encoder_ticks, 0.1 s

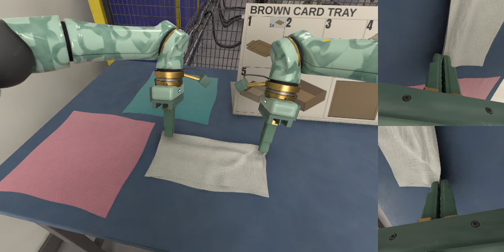R joints 125 15 -117 68 -83 109 -81, 576 -98 27, -41 5 -91, 91 2 -41, 2. L joints 123 22 -112 71 -92 113 -83, 575 138 28, -41 -5 -91, -91 1 41, 2. Torso joints 124. Base. Head 12 44. Camera 255 17 376, 70 15 -70, 21 -98 0
3471,2214,716,2819,1104,3285,1125,2,3445,2295,777,2860,1005,3338,1103,2,124,0,0,2048,2185,2549

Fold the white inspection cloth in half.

3469,2212,714,2812,1102,3286,1119,3,3444,2291,775,2853,1003,3339,1099,3,124,0,0,2048,2185,2549
